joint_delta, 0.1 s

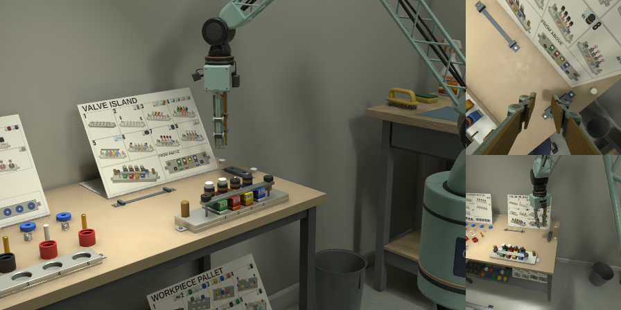R joints 93 32 98 2 50 -9, -10 -772 133, 2 0 -100, -100 -9 -2, 38. Torso joints 21. Base. Camera 1758 -305 621, -93 -23 -28, -23 97 -2

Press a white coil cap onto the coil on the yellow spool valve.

R539516471484509512500
